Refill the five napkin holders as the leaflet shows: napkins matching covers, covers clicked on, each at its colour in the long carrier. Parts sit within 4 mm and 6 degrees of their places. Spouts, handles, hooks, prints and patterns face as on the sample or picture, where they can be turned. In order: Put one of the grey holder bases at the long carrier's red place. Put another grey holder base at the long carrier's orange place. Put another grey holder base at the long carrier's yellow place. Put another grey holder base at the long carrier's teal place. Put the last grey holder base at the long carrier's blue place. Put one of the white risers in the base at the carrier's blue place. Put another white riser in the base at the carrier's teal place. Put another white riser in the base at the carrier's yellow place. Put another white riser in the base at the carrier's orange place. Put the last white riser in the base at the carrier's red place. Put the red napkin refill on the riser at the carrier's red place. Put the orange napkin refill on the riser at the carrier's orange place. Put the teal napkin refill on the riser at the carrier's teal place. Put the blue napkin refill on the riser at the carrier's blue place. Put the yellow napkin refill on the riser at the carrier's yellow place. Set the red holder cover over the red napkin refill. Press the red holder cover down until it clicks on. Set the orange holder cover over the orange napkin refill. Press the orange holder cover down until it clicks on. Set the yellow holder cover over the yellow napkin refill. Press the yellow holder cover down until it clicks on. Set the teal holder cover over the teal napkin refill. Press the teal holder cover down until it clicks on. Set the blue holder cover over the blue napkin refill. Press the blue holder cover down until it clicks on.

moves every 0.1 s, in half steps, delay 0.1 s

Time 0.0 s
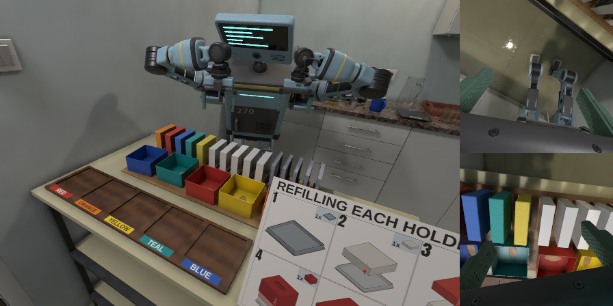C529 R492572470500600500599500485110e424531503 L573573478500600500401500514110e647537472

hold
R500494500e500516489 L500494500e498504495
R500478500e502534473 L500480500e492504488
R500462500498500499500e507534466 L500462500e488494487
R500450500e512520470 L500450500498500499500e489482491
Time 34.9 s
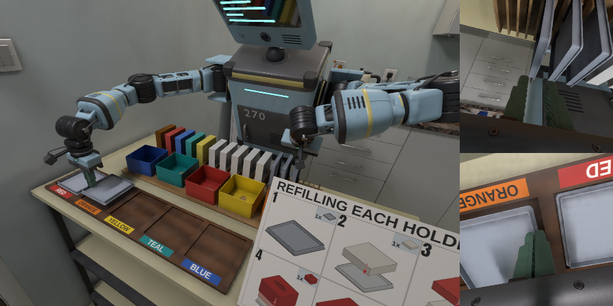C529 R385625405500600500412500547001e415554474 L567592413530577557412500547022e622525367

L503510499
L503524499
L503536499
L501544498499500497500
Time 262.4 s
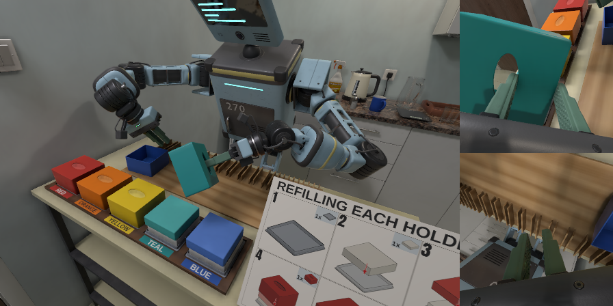C529 R447589422551581530414548515016e404544481 L488585383412547491518549585047e611583398

R453520557527508530500e488480523 L474512479499498461500
R456520556526508528500 L476514480499498461500
R458522552526508528500 L479512478500498461500
R466534542526508528500 L479514478501498460500
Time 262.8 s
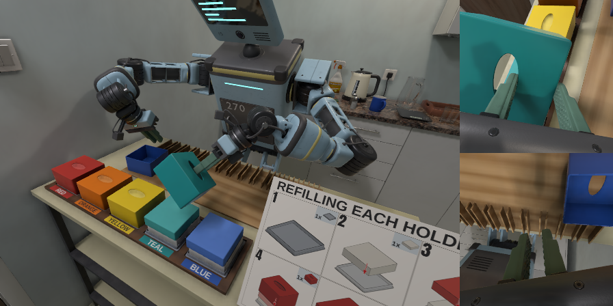C529 R437593435536583543408525529016e402541485 L483588378430571490530542586047e595576391

R478542528524506525500 L477510478499498461500
R488546514520504521500 L476512480499498461500
R495538507515504517500e513502477 L478512480499498461500
R499522502e511488483 L481512482499498461500
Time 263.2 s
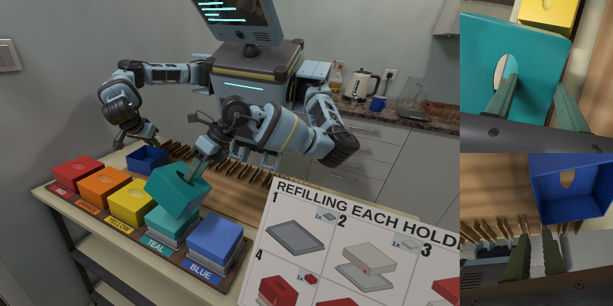C529 R432602440524580556406504535016e402543484 L478591373455588489540531586047e578567387

R500508500503500503500e507490488 L485514483499496461500
Re503490497 L490522487500498463500
L499534493499498465500
L501526496498498473500
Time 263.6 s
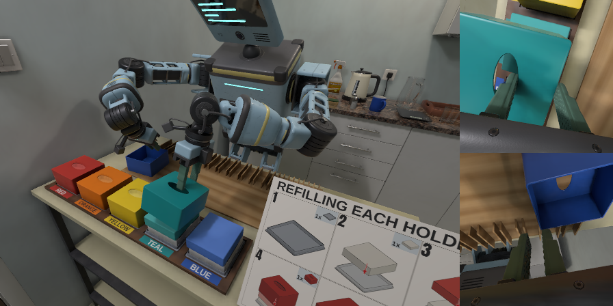C529 R432603440522579557407500536016e404541481 L476595370482598488545519587047e561559389

L504522500499498482500
L503510499499500491500
L502504501
hold
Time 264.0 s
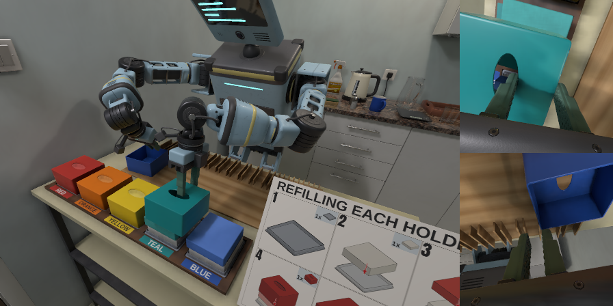C529 R432603440522579557407500536016e404541481 L476599370494599487547514587047e554558391

hold
L490502509505500498500
L480504518511500494500
L471502523514500493500
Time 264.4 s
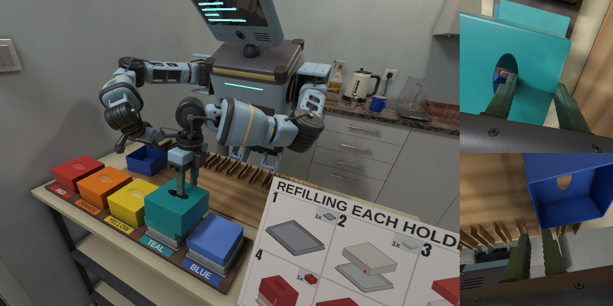C529 R432603440522579557407500536016e404541481 L475599371495599490547511588047e553558391

L471502525516502493500
L480506518510502496500
L493508506
L500514500
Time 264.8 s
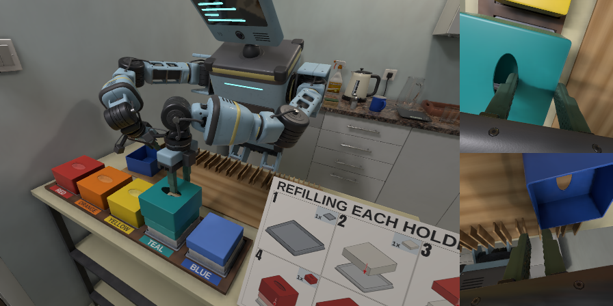C529 R432603440522579557407500536016e404541481 L470600375499600499548501588047e544557395

L503520499
L500522500
L500522500
L503526499
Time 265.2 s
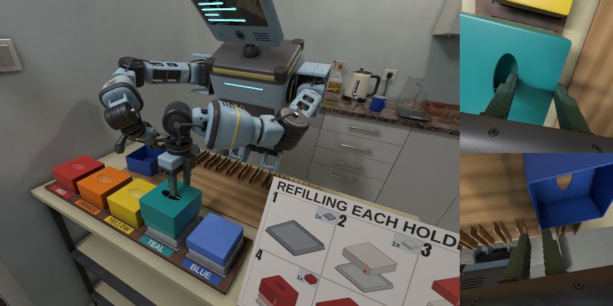C529 R432603440522579557407500536016e404541481 L470604375498600499548502588047e545559395

L503528497
L502524494
L501518496497498497500
L503512497
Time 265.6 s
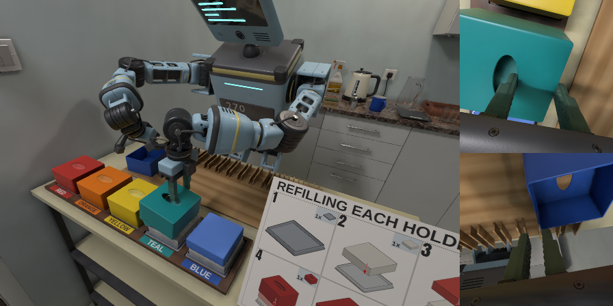C529 R432603440522579557407500536016e404541482 L470607375498600500548501588047e545561396

hold
hold
L503500497498500495500
L503490497
L503484497500500496500
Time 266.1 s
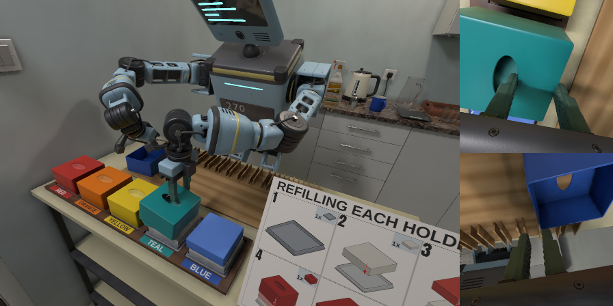C529 R432603440522579557407500536016e404541481 L470608376498600500547501588047e545561396

L501480498
hold
L497494501
L495498502
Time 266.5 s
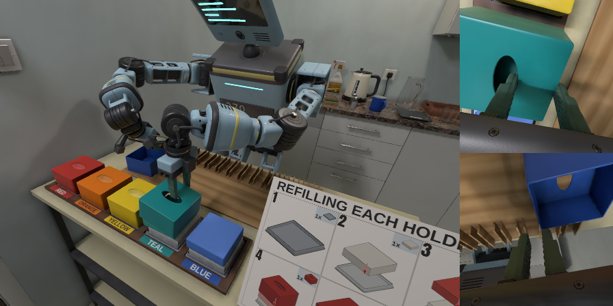C529 R432603440522579557407500536016e404541481 L470605375500600500547500588047e543559396

L491498505
L491500505
hold
L497504501500500496500
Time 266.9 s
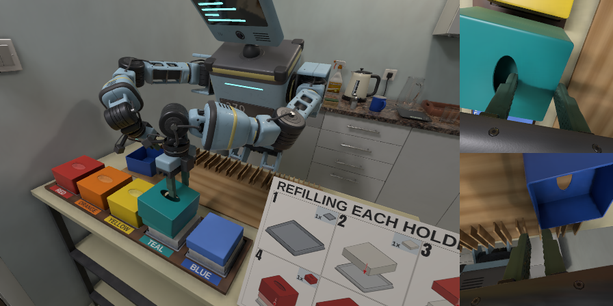C529 R432603440522579557407500536016e404541481 L469604376500600500547500588047e542559397

L495506502497500492500
L491510505492500488500
L491512505491500485500
L494510504493500486500
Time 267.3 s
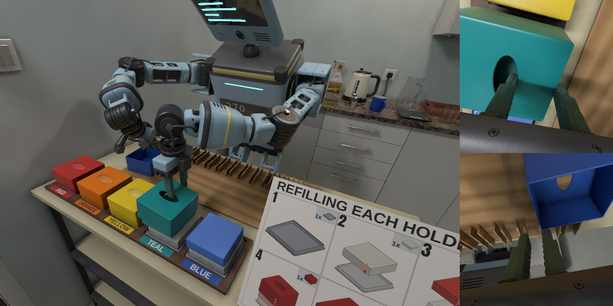C529 R432603440522579557407500536016e404541481 L468606376505600497547500588047e538558399

L497506501
L503506499499500497500
L509506495
L514506493
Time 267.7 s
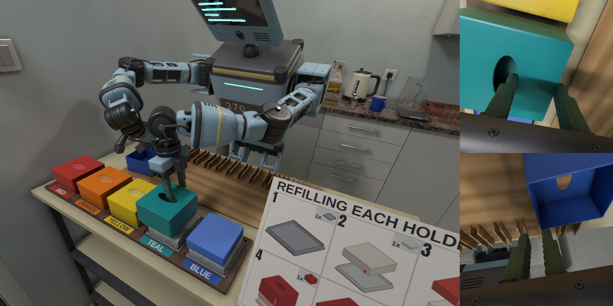C529 R432603440522579557407500536016e404541481 L467607377512599494547500588047e534557402

L516506491
L515506491
L510504496
L505502498
